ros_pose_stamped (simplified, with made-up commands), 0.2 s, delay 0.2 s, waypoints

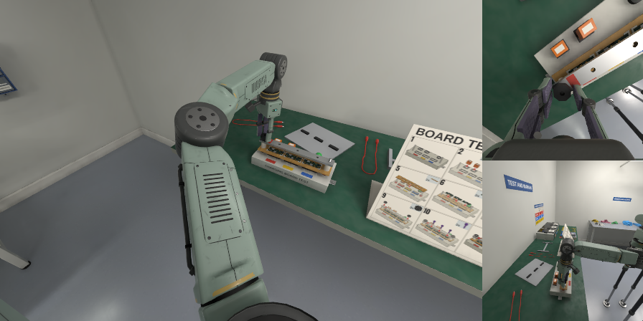R 845 190 123, 0 1 -100, -69 -72 -1, 38. Base. Head 23 41. Camera 233 33 535, 69 29 -66, 39 -92 0
pose: {position: {x: 0.8447, y: 0.1900, z: 0.1229}, orientation: {x: -0.928, y: 0.373, z: 0.001, w: 0.004}}
gripper: {position: 0.0378}
base: {forward: 0.0000, left: 0.0000, turn_left: 0.000}
head: {pan: 0.400, tilt: 0.720}

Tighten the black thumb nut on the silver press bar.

pose: {position: {x: 0.8443, y: 0.1905, z: 0.1232}, orientation: {x: -0.927, y: 0.374, z: 0.001, w: 0.004}}
gripper: {position: 0.0000}
base: {forward: 0.0000, left: -0.0002, turn_left: 0.000}
head: {pan: 0.392, tilt: 0.721}
